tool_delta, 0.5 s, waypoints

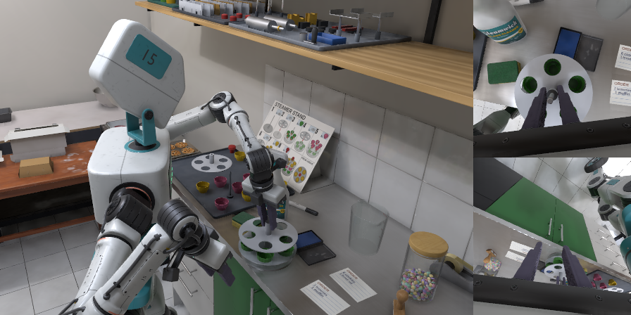R -26 666 751, 29 86 41, -81 0 59, 44. L 116 758 1093, 18 96 21, 77 0 -64, 23. Base. Camera 878, 1 43 90, 100 -2 0

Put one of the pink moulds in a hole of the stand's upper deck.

R500500500 L512499479500497498543
